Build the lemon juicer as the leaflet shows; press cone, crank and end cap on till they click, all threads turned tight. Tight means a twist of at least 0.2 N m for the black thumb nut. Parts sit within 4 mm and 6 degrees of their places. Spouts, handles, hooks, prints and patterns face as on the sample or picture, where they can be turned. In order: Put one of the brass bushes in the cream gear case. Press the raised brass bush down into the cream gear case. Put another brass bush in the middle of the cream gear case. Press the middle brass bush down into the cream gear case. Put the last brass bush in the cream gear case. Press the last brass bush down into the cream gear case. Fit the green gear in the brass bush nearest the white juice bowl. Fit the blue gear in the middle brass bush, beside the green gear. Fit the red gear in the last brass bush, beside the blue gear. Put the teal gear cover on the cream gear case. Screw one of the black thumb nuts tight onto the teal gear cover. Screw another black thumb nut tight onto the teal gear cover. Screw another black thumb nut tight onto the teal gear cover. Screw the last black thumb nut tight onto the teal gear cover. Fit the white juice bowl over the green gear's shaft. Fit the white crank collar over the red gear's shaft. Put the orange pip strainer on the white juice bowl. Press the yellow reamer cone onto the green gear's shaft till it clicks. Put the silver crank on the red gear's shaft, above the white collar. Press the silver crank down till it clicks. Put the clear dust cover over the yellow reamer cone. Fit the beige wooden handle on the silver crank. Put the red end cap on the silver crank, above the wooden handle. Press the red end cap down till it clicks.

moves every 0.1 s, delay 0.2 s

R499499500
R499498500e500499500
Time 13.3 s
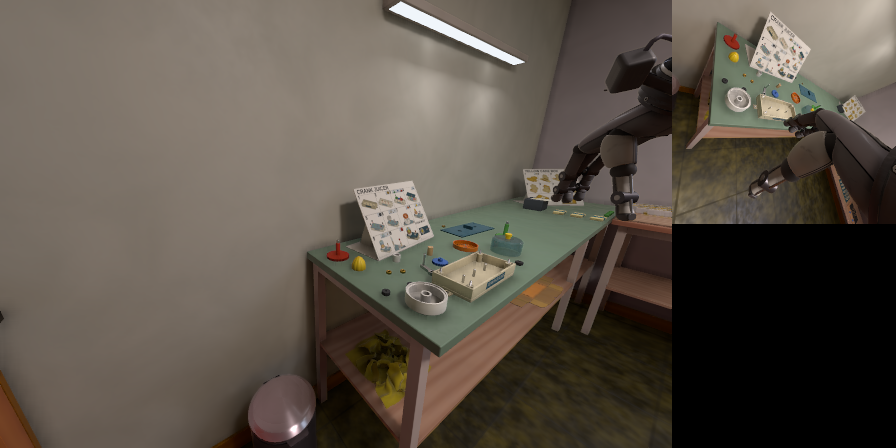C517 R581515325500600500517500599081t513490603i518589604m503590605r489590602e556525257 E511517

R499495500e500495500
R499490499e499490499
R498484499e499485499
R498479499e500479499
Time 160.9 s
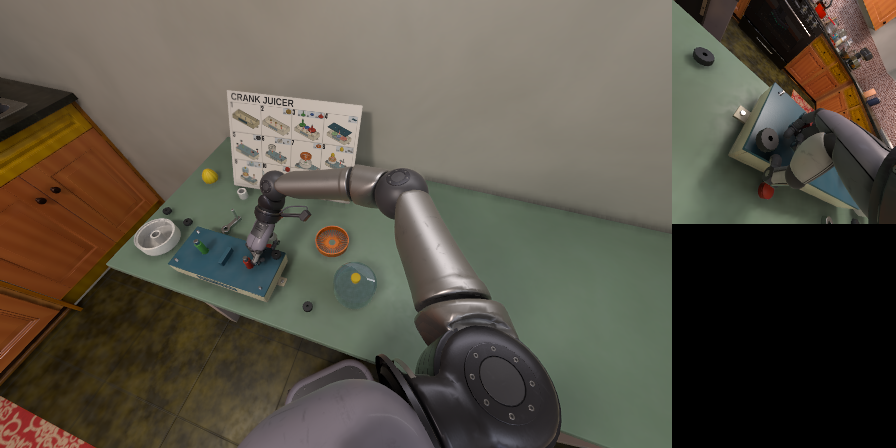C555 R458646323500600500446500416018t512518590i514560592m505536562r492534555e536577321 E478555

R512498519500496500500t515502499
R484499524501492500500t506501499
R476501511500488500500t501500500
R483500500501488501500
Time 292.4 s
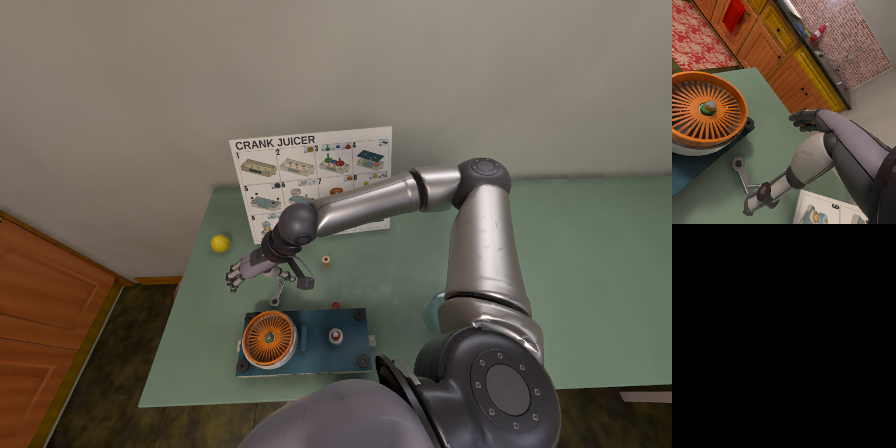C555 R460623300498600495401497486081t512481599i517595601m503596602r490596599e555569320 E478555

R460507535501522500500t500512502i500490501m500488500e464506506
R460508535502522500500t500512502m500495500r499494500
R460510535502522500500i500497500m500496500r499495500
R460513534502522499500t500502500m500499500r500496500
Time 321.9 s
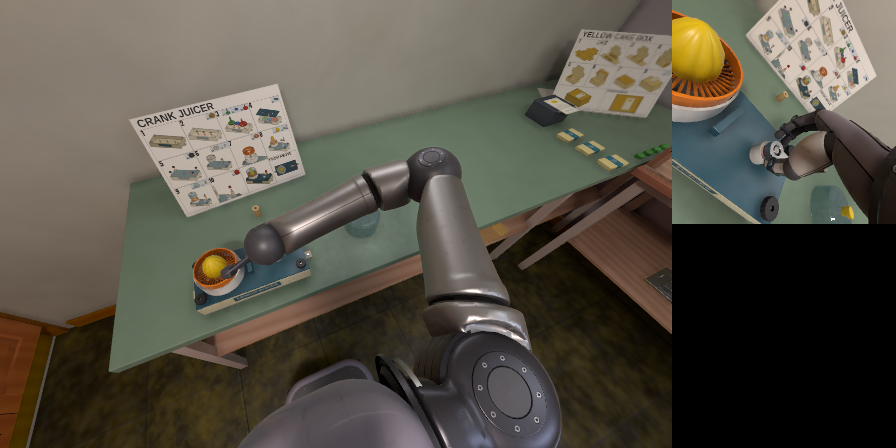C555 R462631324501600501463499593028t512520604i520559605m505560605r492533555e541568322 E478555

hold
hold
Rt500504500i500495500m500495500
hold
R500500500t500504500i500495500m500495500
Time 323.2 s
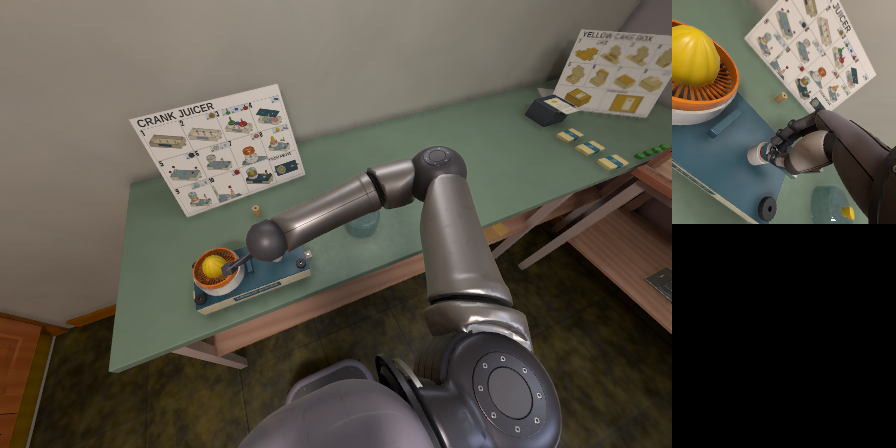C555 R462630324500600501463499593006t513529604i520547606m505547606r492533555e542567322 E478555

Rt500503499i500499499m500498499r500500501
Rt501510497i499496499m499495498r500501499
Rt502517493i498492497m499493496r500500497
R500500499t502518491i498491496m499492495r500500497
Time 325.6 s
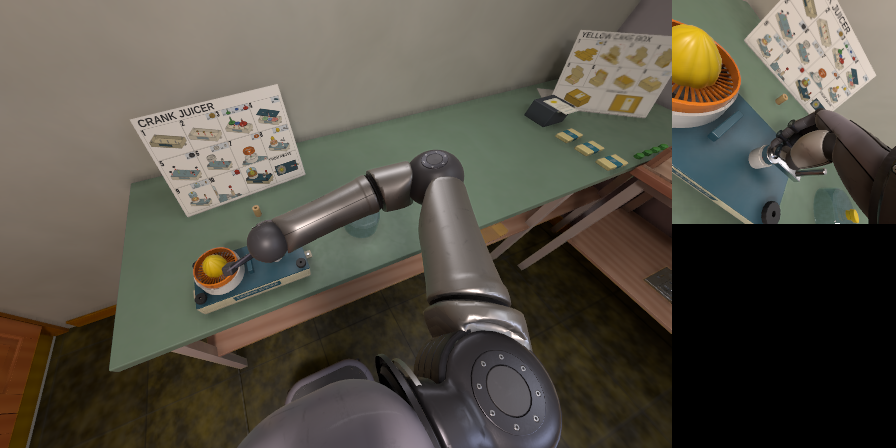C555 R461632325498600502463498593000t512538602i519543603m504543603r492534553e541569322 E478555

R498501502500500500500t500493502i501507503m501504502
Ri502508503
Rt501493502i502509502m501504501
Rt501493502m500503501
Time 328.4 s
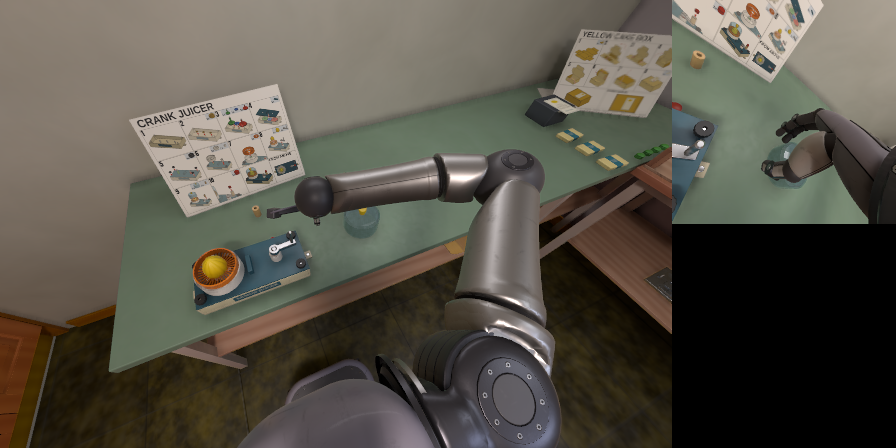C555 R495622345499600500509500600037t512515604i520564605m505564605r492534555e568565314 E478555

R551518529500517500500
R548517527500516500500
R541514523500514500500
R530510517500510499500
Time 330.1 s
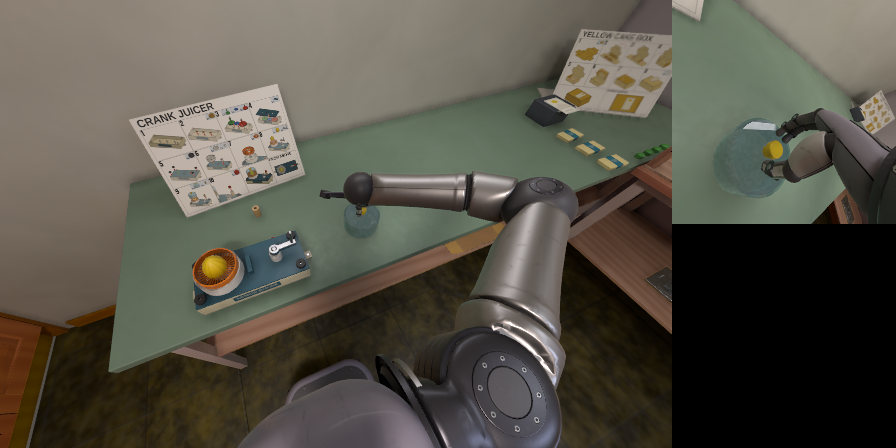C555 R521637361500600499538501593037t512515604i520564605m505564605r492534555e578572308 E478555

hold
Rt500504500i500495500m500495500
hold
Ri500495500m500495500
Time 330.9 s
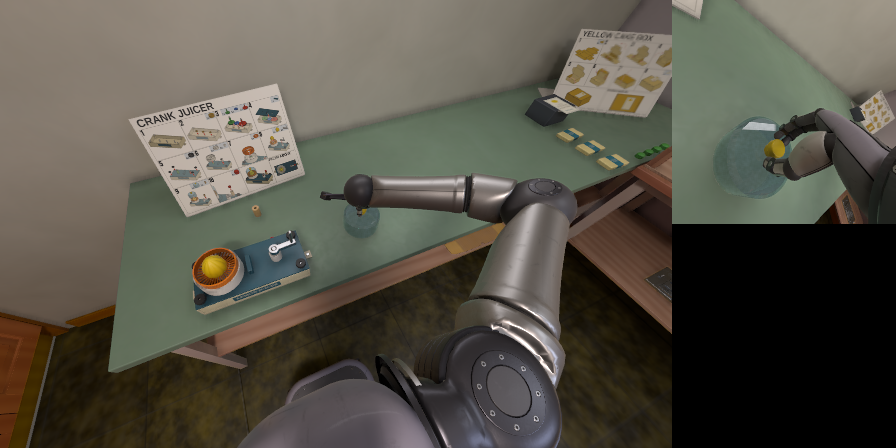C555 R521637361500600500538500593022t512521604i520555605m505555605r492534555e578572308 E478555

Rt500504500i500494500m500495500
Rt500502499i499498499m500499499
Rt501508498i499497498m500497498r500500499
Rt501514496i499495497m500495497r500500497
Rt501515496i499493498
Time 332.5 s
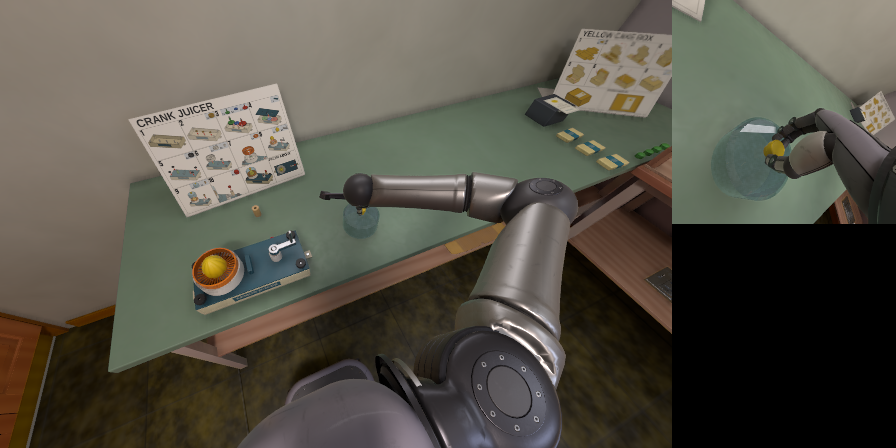C555 R519634360500600500535500594017t512523604i520552605m505553605r492534549e578570308 E478555

R455454476500483500500
R454454475500483500500r500501500
R454454475500483500500e479483510
R454454475500483500500
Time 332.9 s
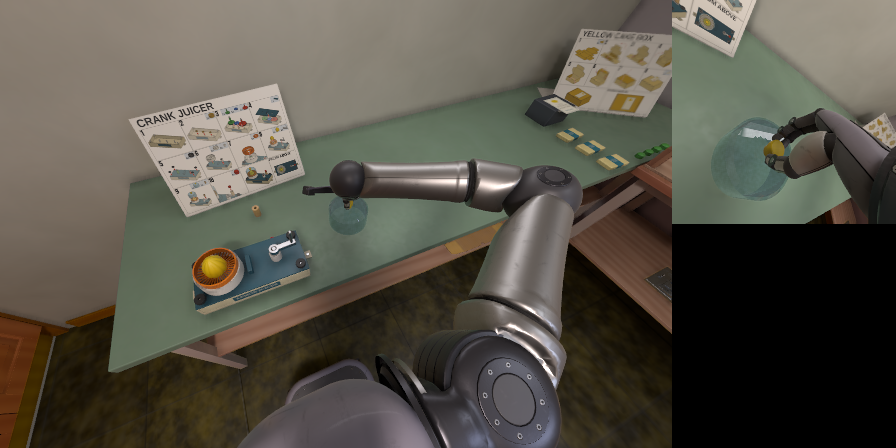C555 R506619353500600500518500598017t513523604i520552605m505553605r492535547e574564311 E478555

R454454475500483500500
R452458474500482500500
R448469472500483500500e467481510
R444481470500483500500e460488512
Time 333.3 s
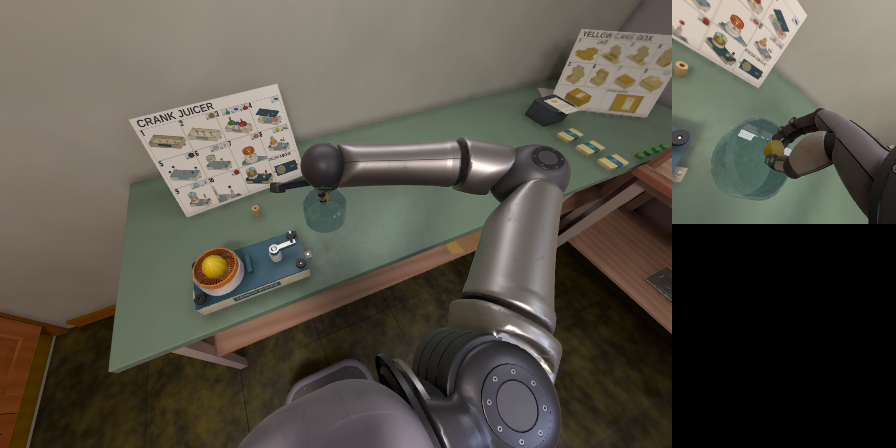C555 R488602343500600500495500600017t513523604i520552605m505553605r492536547e566557314 E478555

R441492468500483500500
R440497467500483500500
R439499467500483500500e449493507
R439499466500483500500e449497505
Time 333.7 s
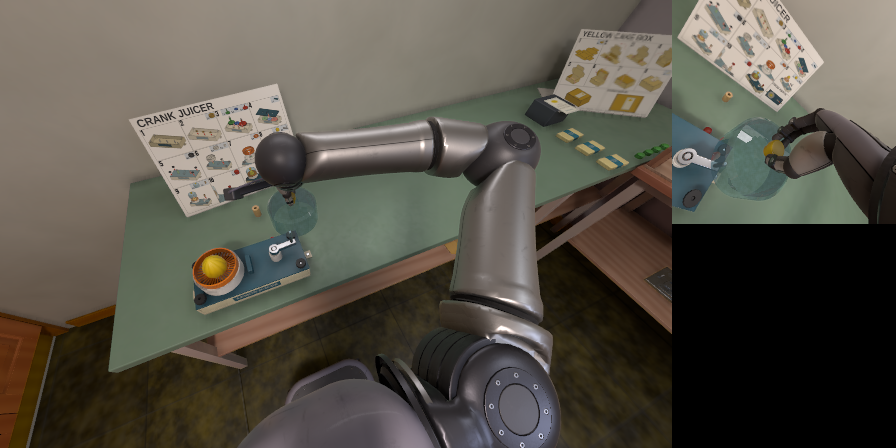C555 R472597334500600500477500597017t513523604i520552605m505553605r492536547e551553318 E478555

R439501466499482500500e448499502
R439502467500482501500e449500499
R440504467500483501500e449501496
R445506469500484501500e452504494
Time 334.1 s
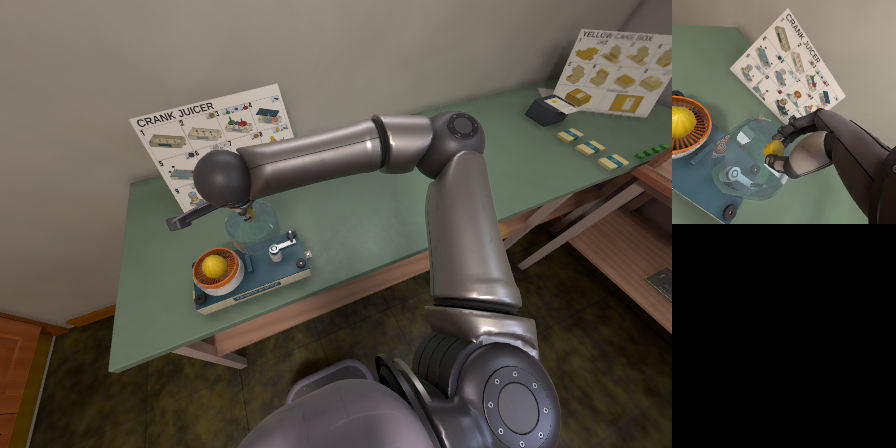C555 R451597323501600500457500590017t513523604i520552605m505553605r492536547e533551319 E478555

R453507474500487500500e460505493
R465505481500490501500
R481502489
R493500495
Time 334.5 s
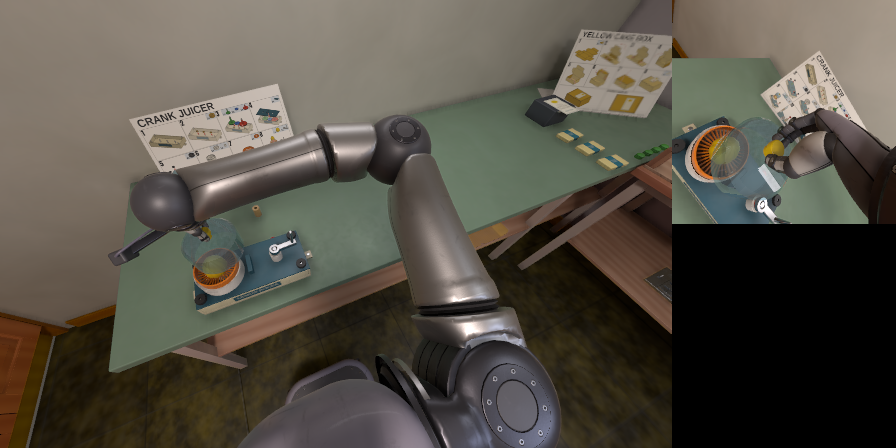C555 R433599313501600500442500581017t513523604i520552605m505553605r492536547e518553316 E478555

R499499498500499500500
hold
hold
hold
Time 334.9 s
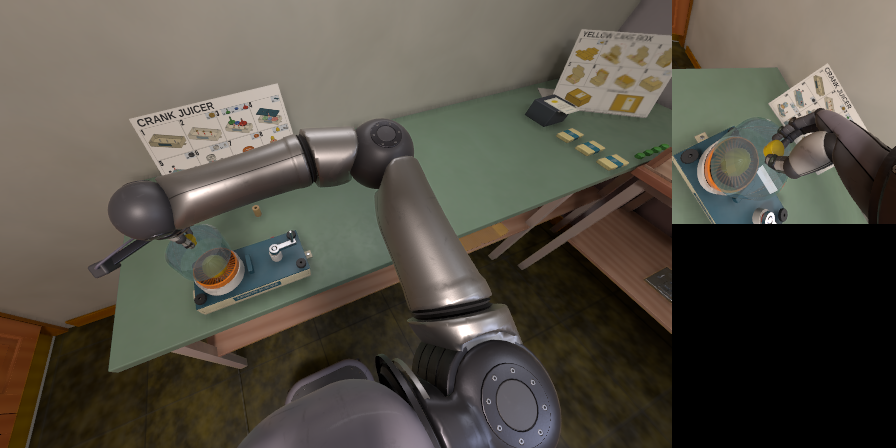C555 R429600311500600500439500579017t513523604i520552605m505553605r492536547e516553316 E478555

R500503500
R501508500
R501514500
R500517500
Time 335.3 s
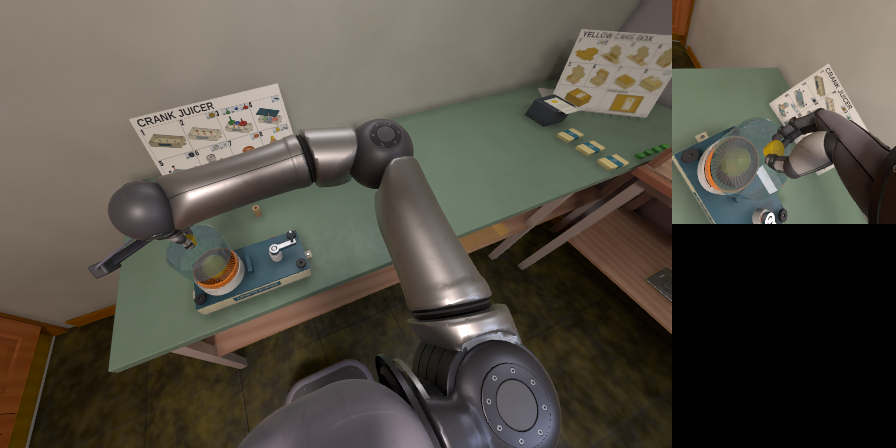C555 R429601311500600500439500579017t513523604i520552605m505553605r492536547e516553316 E478555

R500517500
R500517499
R500515499e498510502
R500511499
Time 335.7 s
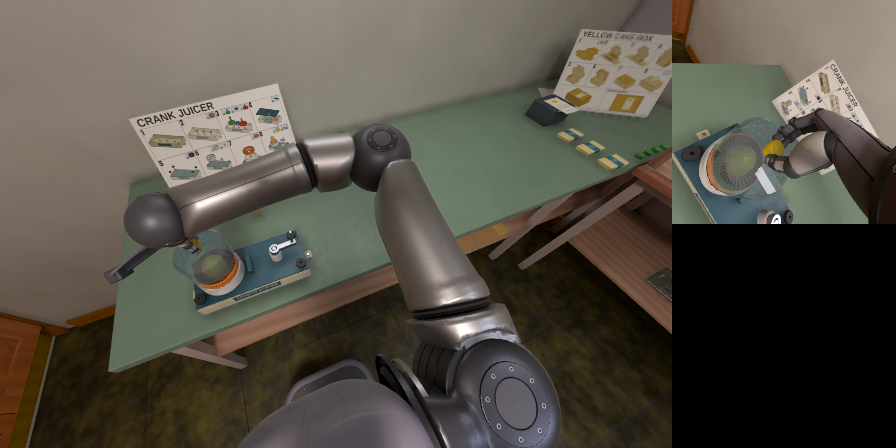C555 R429607311500600500439500579017t513523604i520552605m505553605r492536547e516555316 E478555

R500506499
hold
hold
hold
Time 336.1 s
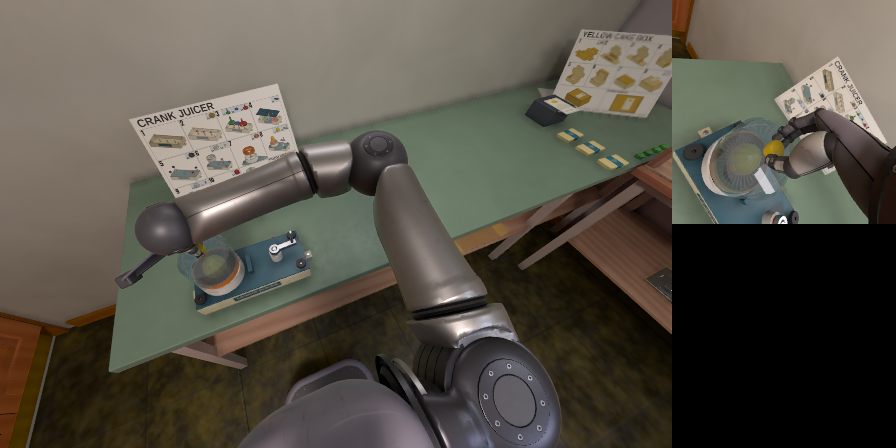C555 R429610311500600500439500579017t513523604i520552605m505553605r492536547e516558317 E478555

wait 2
R500500499
R500502499
R500504499
R500505499
R500505499
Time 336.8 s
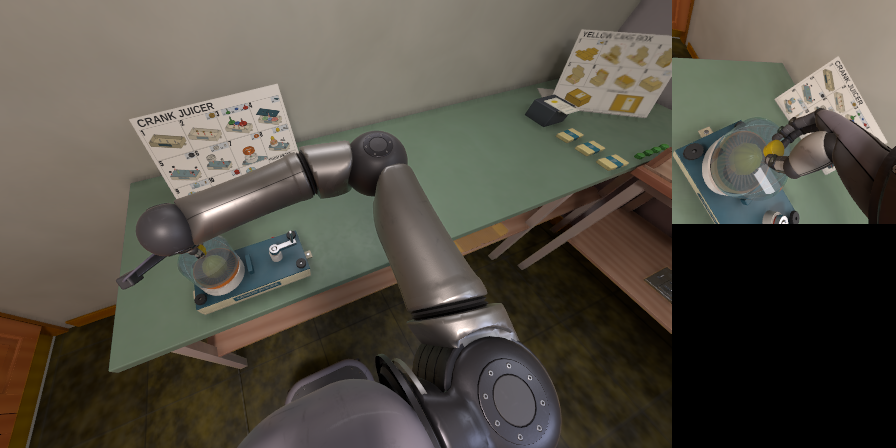C555 R429611311500600500439500579017t513523604i520552605m505553605r492536547e516558317 E478555

R500505499
R500505499
R500505499
R500505499
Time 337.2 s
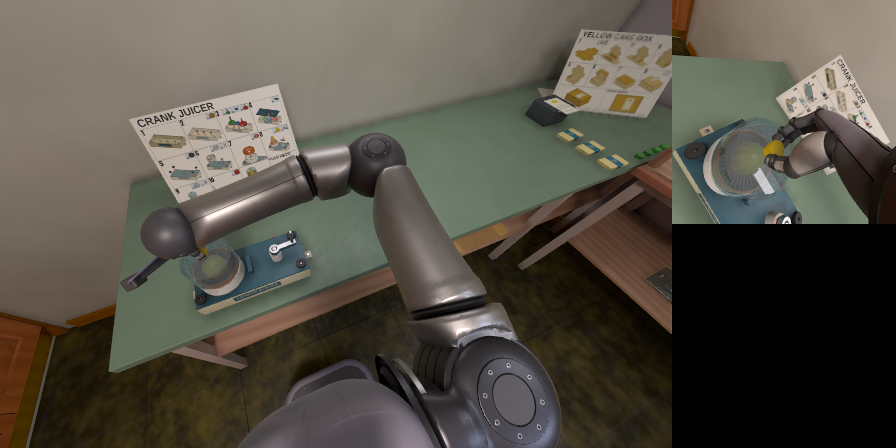C555 R430613311500600500439500579017t513523604i520552605m505553605r492536547e516559317 E478555

R500505499
R500504499
hold
hold
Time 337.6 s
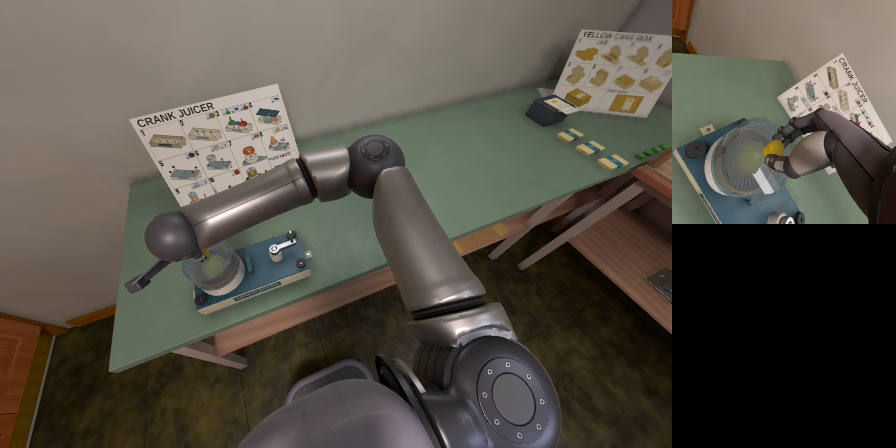C555 R430615311500600500439500579017t513523604i520552605m505553605r492536547e516560317 E478555

hold
Rt502510498i499494498m499495498
Rt501503499i500498499m500498499
Rt500499500i500501500m500501500
Rt500498500i500502500m500503500
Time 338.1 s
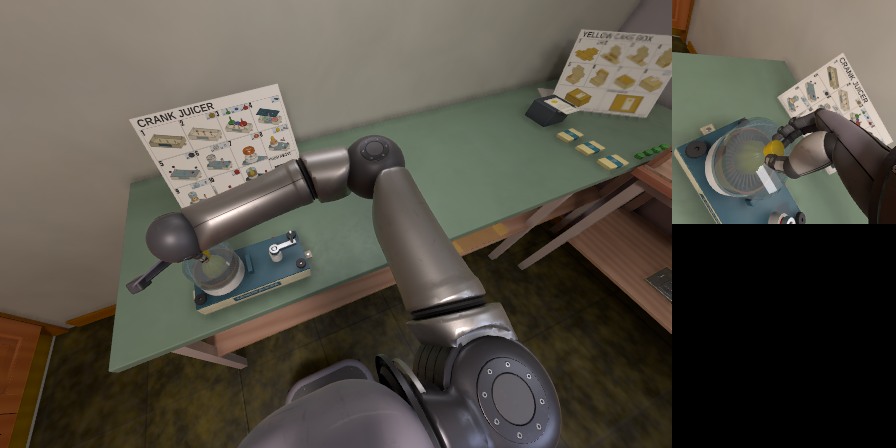C555 R430615311500600500439500579017t513523604i520552605m505553605r492536547e515560317 E478555

Rt500497500i500504500m500504500
Rt500496500i500504500m500504500
Rt500495500i500508500m500507500r500499504
Rt500497500r500498505
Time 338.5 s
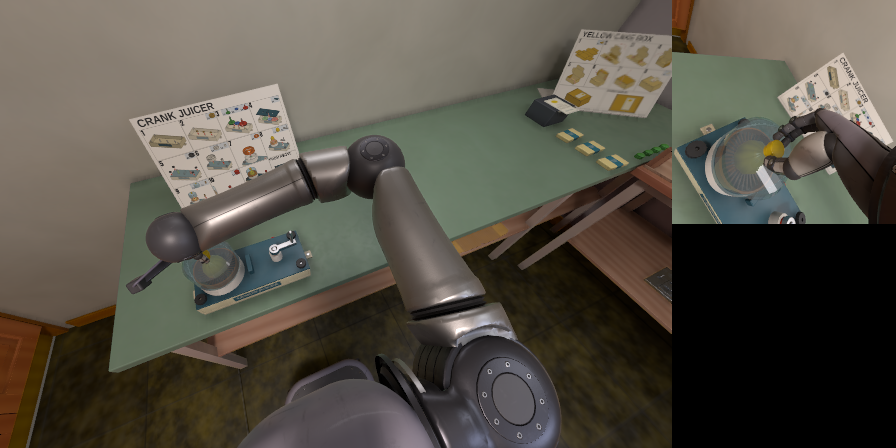C555 R430615311500600500439500579026t513519604i520557605m505557605r492536547e515560317 E478555

Rr500498506
Rr500499504
Rr500500503
hold
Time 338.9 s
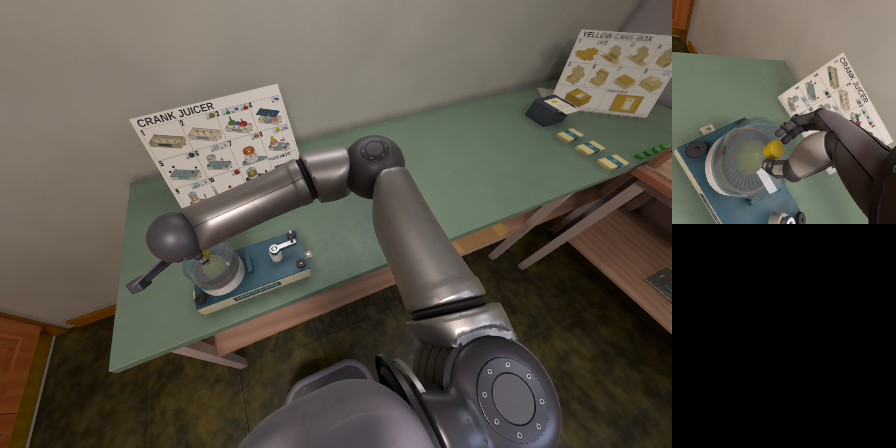C555 R430615311500600500439500579033t513516604i520562605m505562605r492534554e515560317 E478555

hold
R500498499
R500495500
R501487506
R502481516
R505485534e514499504
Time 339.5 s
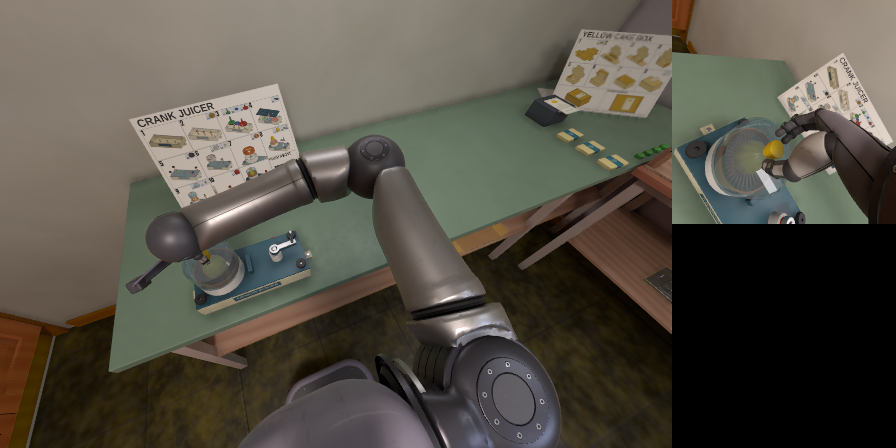C555 R430614311500600500439500579034t513516604i520562605m505562605r492534555e516559317 E478555

R507497550e517507506
R509513559e517515507
R509524561e514518506
R508532558e509522505
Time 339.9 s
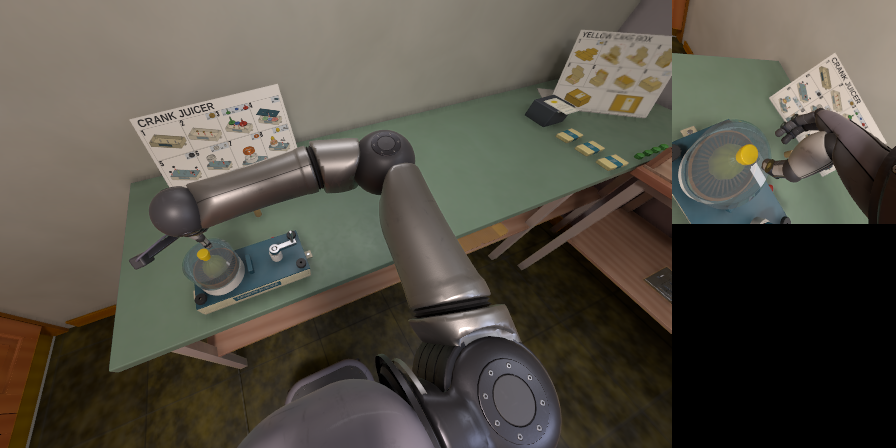C555 R431611324500600500439500579034t513516604i520562605m505562605r492534555e521560319 E478555

R508537555e504525504
R508540553
R508542552
R508542551
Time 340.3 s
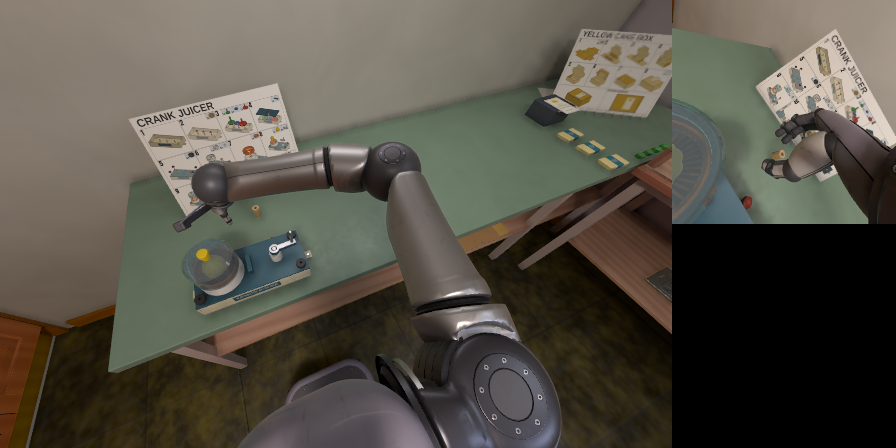C555 R434622344500600499439501579034t513516604i520562605m505562605r492534555e523568320 E478555

R507540549
R506534543
R505526534
R503515520
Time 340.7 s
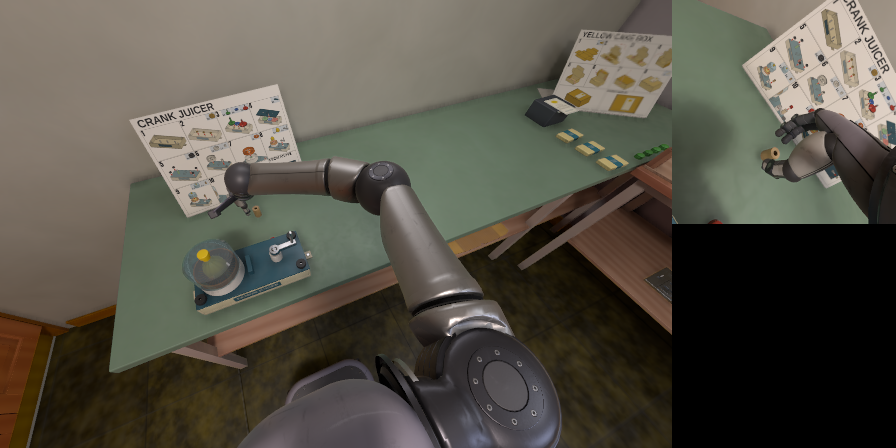C555 R436637362500600499439501579034t513516604i520562605m505562605r492534555e520577319 E478555

hold
hold
R500499499
hold
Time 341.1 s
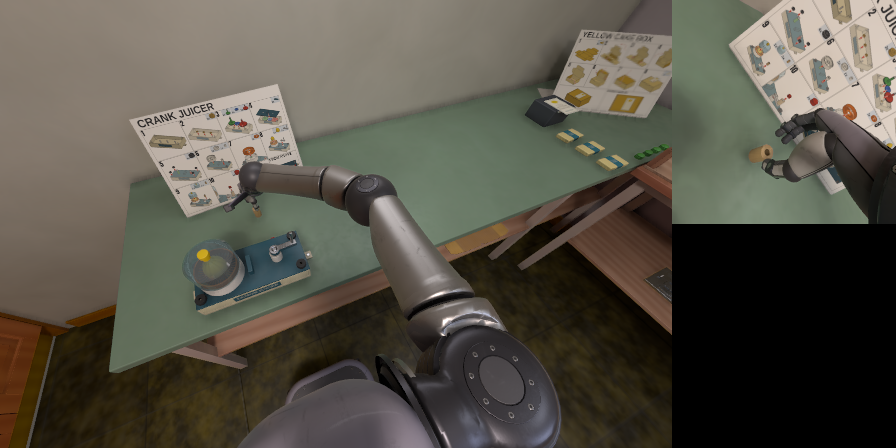C555 R437642369500600500439500579034t513516604i520562605m505562605r492534555e517580318 E478555

R500501499
R500507499e500507499
R500513499e498511498
R500517499
R500516499
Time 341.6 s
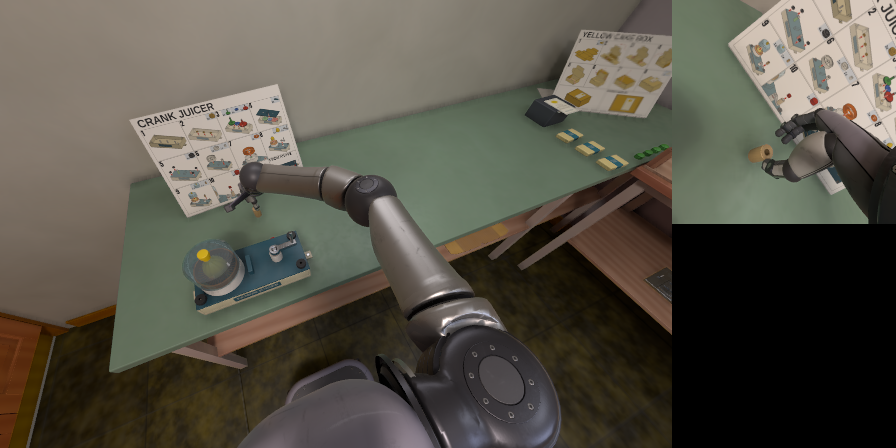C555 R438644369500600500439500579034t513516604i520562605m505562605r492534555e517581318 E478555

R500514498
R499510499
R500505499
R500502499
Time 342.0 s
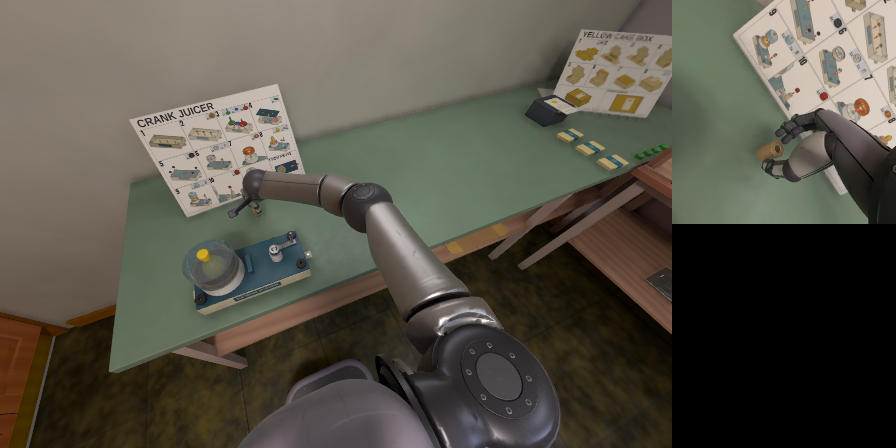C555 R438649369500600500439500579034t513516604i520562605m505562605r492534555e516584317 E478555

hold
hold
hold
hold
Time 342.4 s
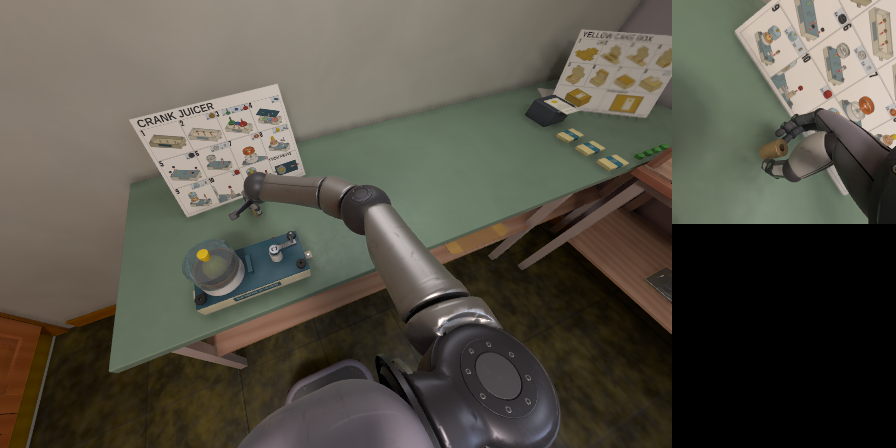C555 R438650369500600500439500579034t513516604i520562605m505562605r492534555e516584317 E478555

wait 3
Rt500505500i499495500m500495500
hold
Ri500495500m500495500
Rt500504500i500495500m500495500
Ri500495500m500495500
Rt500503500i500495500m500495500
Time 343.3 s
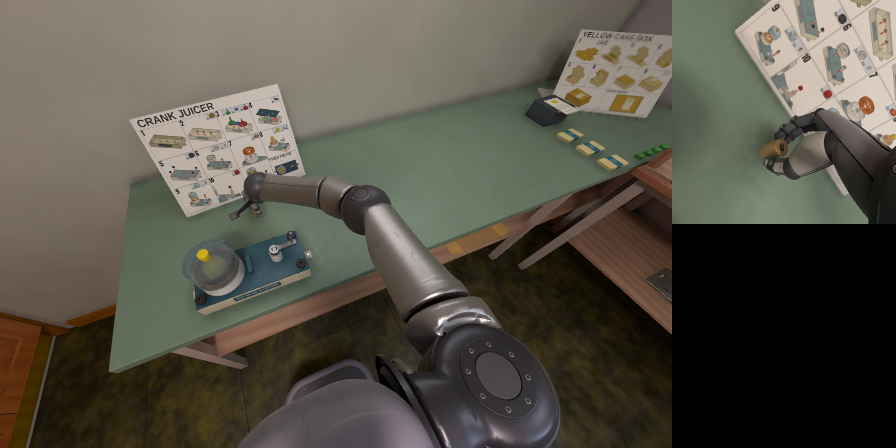C555 R438650369500600500439500579023t513521604i520556605m505556605r492534555e516584317 E478555

Rt500504500i500494500m500495500
Rt500499500i500494500m500495500
Rt500504499i500498499m500499499
R500499499t501511497i499497498m500497498r500500498
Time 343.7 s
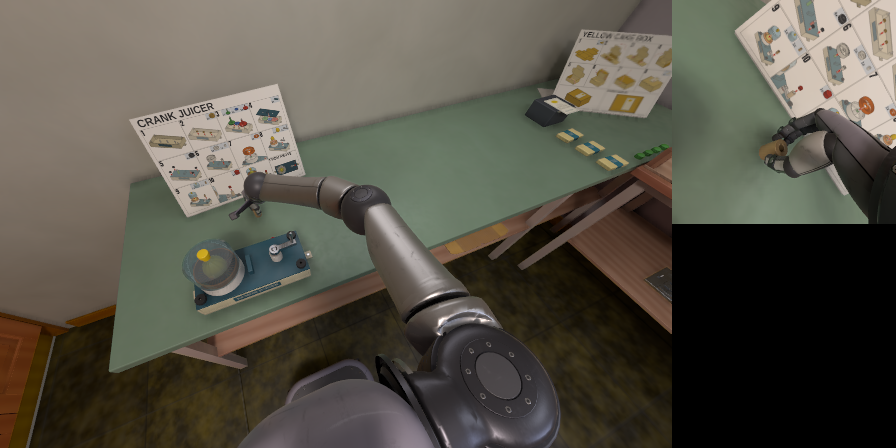C555 R438650369500600500439500579017t513522605i520551606m505551606r492534555e516584317 E478555

Rt502518495i499495498m500495497
Ri498494497r500500498
Ri498492497m500492497r500500498
Rt501514496i498491497r500500498
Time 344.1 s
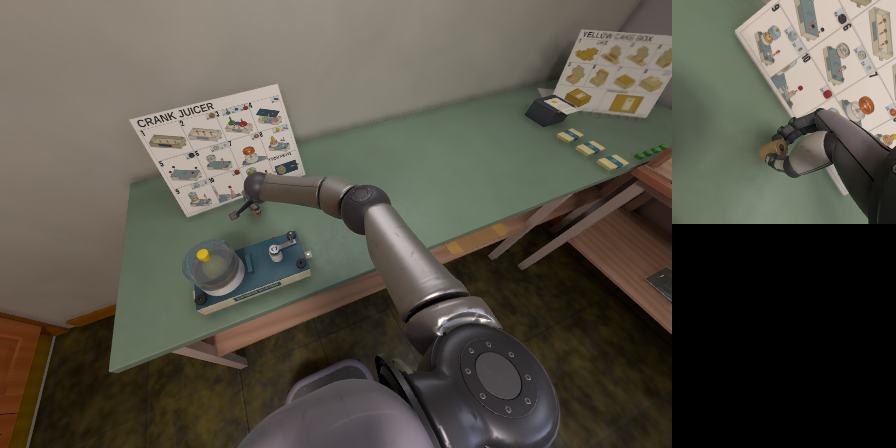C555 R438650369500600500439500579014t513525604i520552605m505552605r492534553e516584317 E478555

Rr500500498
Rr500500498
hold
Rr500500498
R502493496500497500500
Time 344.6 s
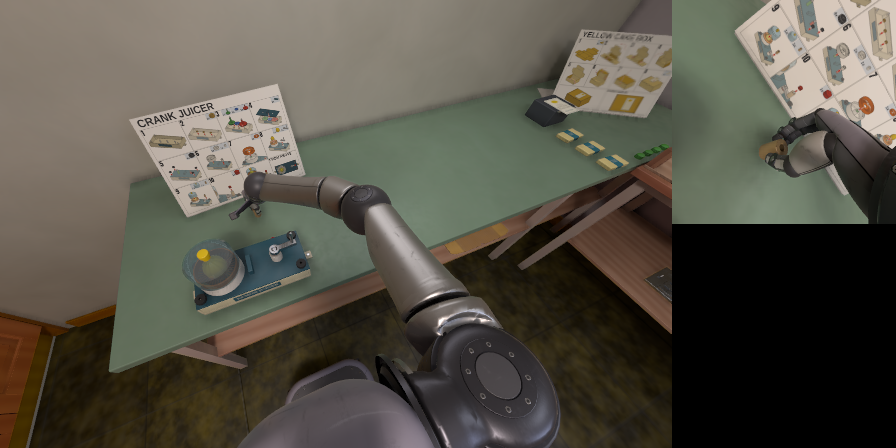C555 R438650369500600500439500579014t513524604i520551605m506551605r492534550e516584317 E478555

R505482492500492500500
R511474487500486500500i499492498r500501498
R516471481500481500500
R520473476500479500500e541487509
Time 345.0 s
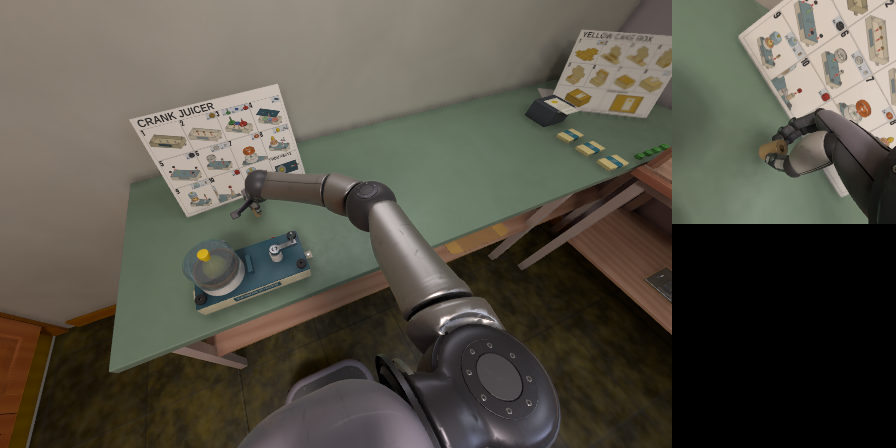C555 R439646368500600500433500574014t513524604i520551605m506551605r492534548e520581319 E478555

R521474474500478500500
R521475474500477500500r499501500
R521475474500477500500
R520475474500477500500
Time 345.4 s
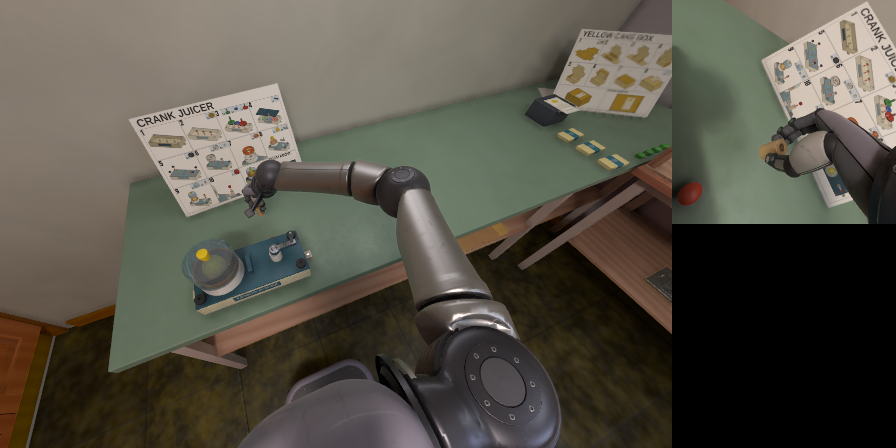C555 R446637360500600500416500555014t513524604i520551606m506551605r492535547e534576321 E478555

R520475474500477500500
R521475474499477500500
R521475474499477500500e528496496
R521476474499477500500e525499496
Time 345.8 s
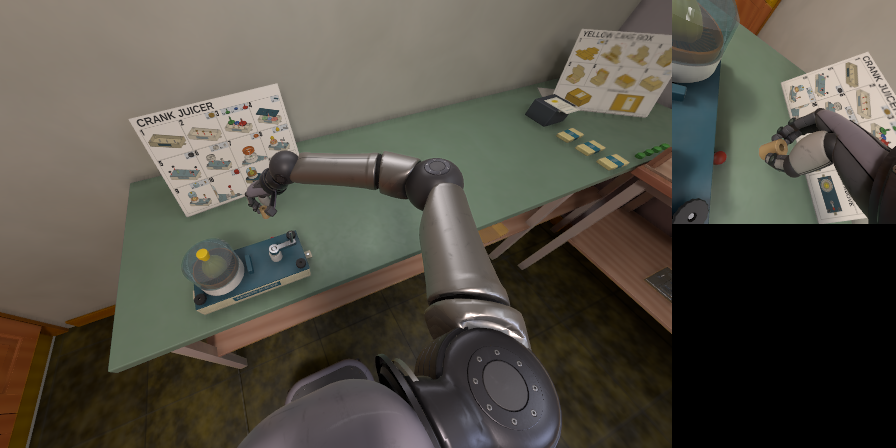C555 R453628351500600501404499530014t513524604i520551606m506551605r491536547e545573321 E478555

R520476474500477500500e522499496
R521477474500477499500e522499495
R521477473500477499500
R521478473500477499500
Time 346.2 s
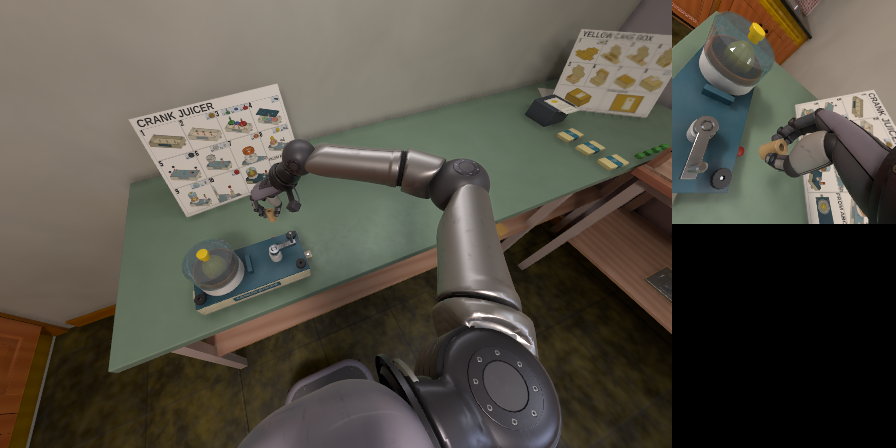C555 R461620343499600500400499502014t513524604i520551606m506551605r491536547e554572320 E478555

R521478473500477500500
R521480474499478500500
R520482475499480500500
R515486480499484500500
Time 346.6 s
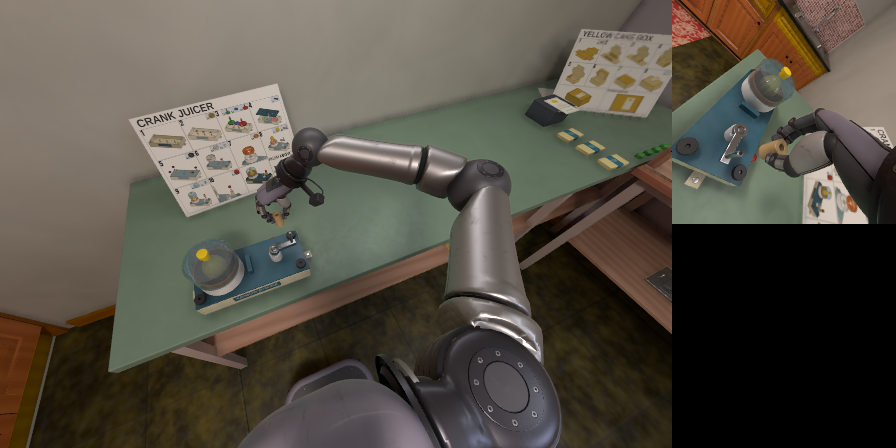C555 R469613334500600501403500475014t513524604i520551606m506551605r491536547e561571318 E478555

R508491488
R503497495500496499500
hold
R499500499
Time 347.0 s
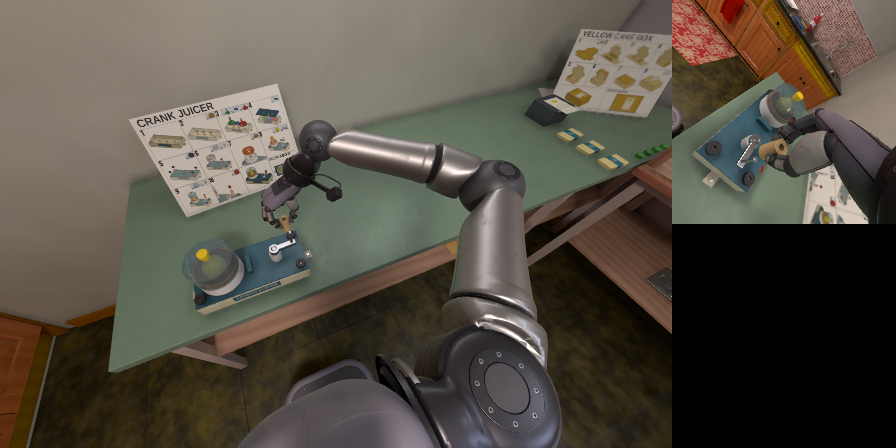C555 R473609329499600500408499462014t513524604i520551606m506551605r491536547e563570317 E478555

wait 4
R499500499
hold
hold
R499501499500500501500
R500503500
R500504501500500502500
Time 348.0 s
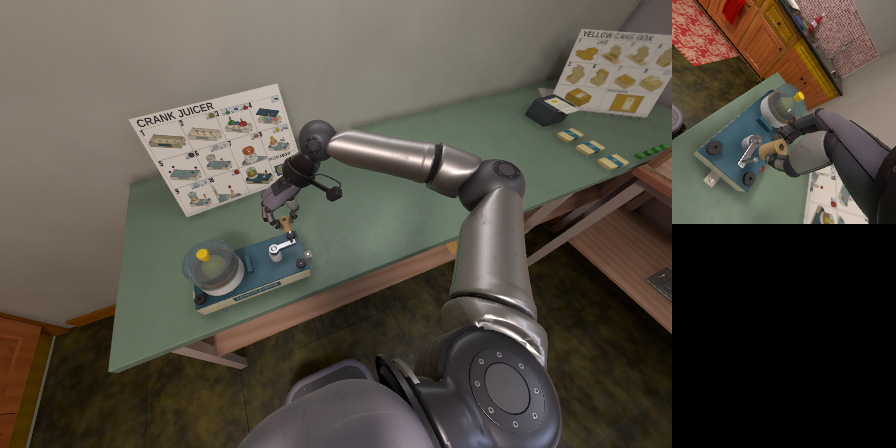C555 R473610329500600500408500462014t513524604i520551606m506551605r491536547e563570317 E478555

R501505501501500503500
R500506501501500503500
R501506500501500503500
R500506501500500503500
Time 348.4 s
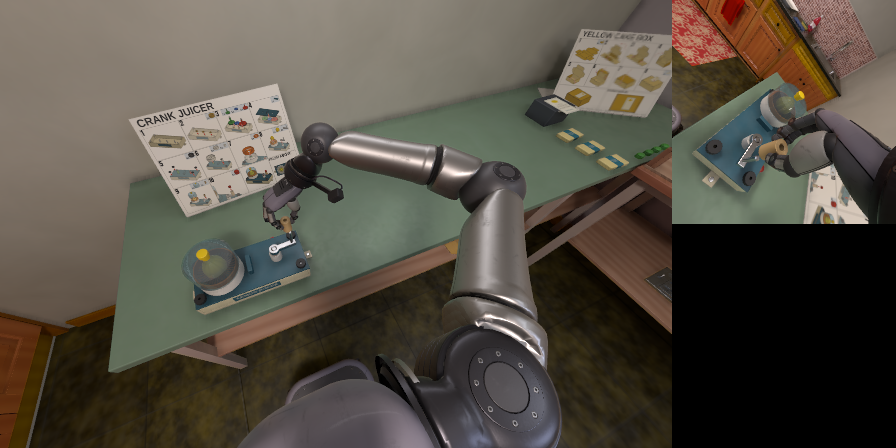C555 R473611329497600500408497462014t513524604i520551606m506551605r491536547e564571316 E478555

R501506501500500503500
R501506501500500503500
R501506500
R500506500500500502500
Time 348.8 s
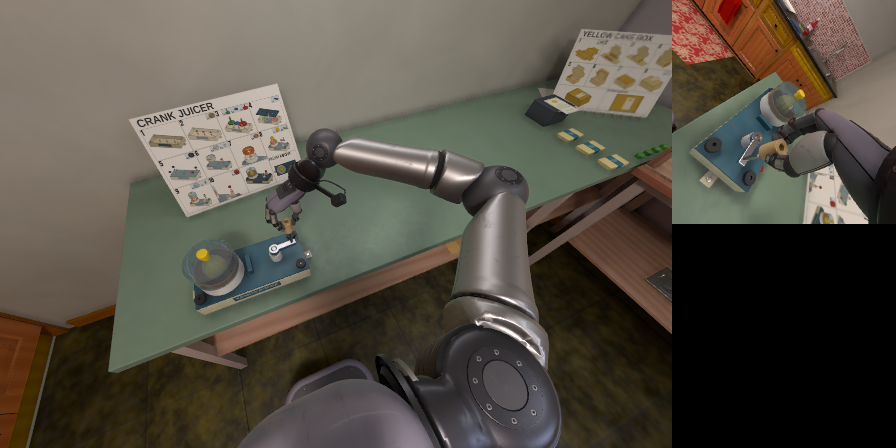C555 R473614330494600500408494462014t513524604i520551606m506551605r491536547e566573316 E478555

R499507499
R499507499
R499506499
R500505499t502515495i498492497e499506500
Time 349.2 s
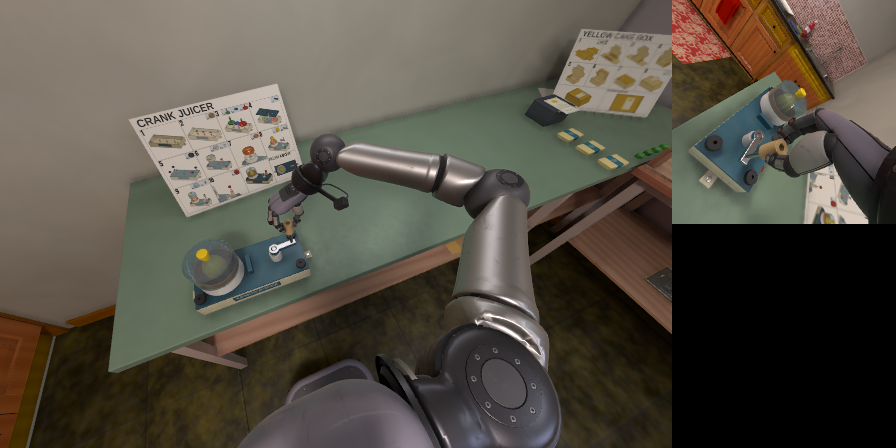C555 R473616330491600500408492462014t513524604i520551606m506551605r491536547e566574315 E478555

hold
hold
hold
hold
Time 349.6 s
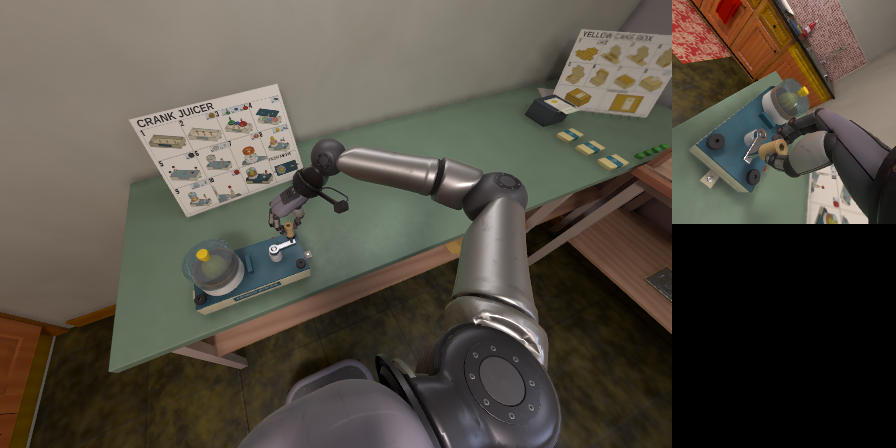C555 R474618330491600500408492462014t514525604i520551605m506551605r491536547e566576315 E478555

R498507498
R498514497
R497520496
R498521496
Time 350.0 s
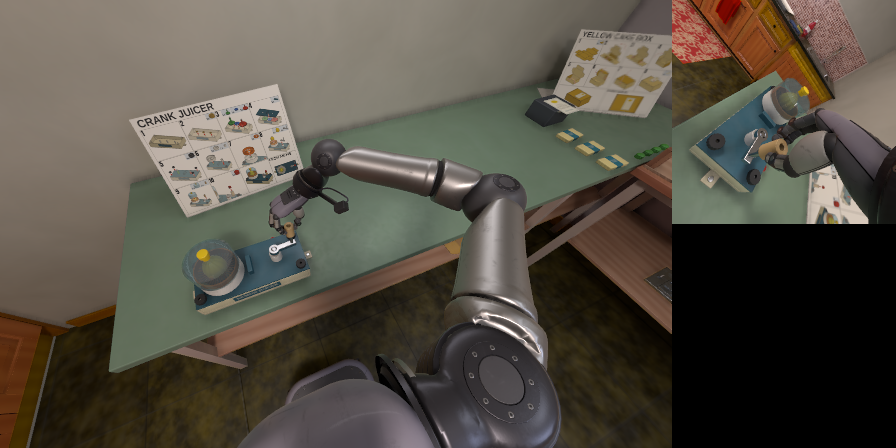C555 R473619330491600500408492462014t514525604i520551605m506551605r491536547e566576315 E478555

R498517496
R498513496
R498507497
hold
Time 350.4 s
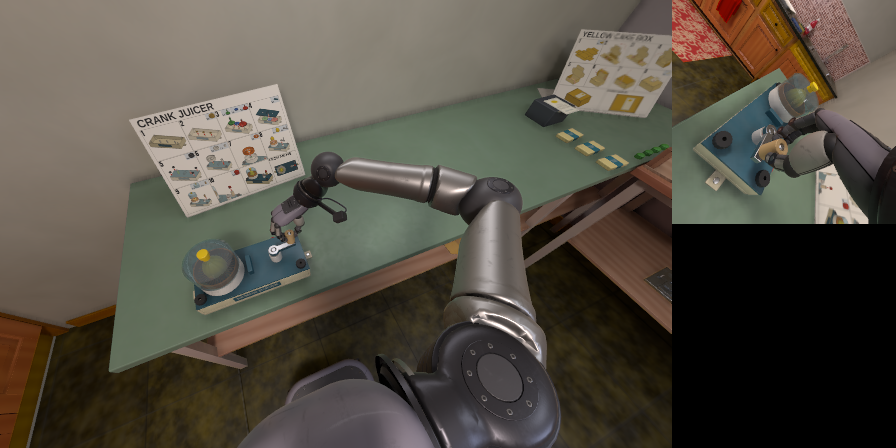C555 R473626329491600500408492462014t514525604i520551605m506551605r491536547e566578315 E478555

hold
hold
R499500499t500508498i499496499m499496498
R499499499t500501500i500500501m500500501
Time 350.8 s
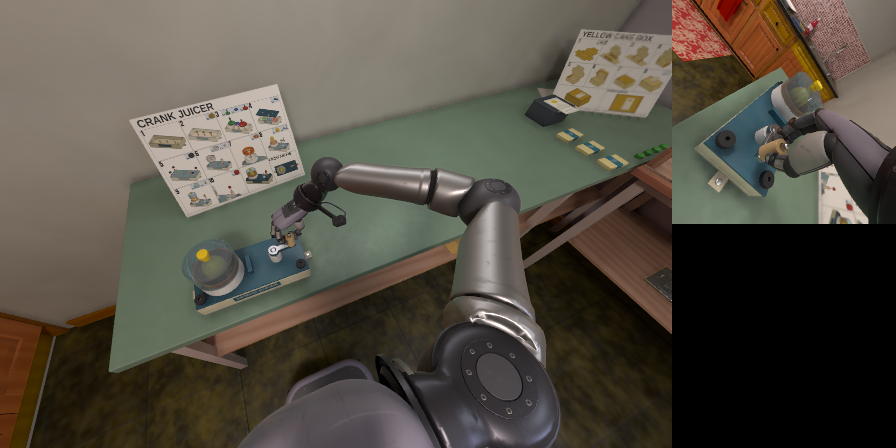C555 R473627329491600500408492462015t514524604i520551606m505551605r491536547e566579315 E478555

Rt500499500i500502500m500502500
Rt500498500i500503500m501503500
R499498499t500497499i500504499m500504499
R499495500t500493500i500508500m500509500r500499502
R497483501500501499500i500507500r500499504
R492475505500502497500m500505500r500499504
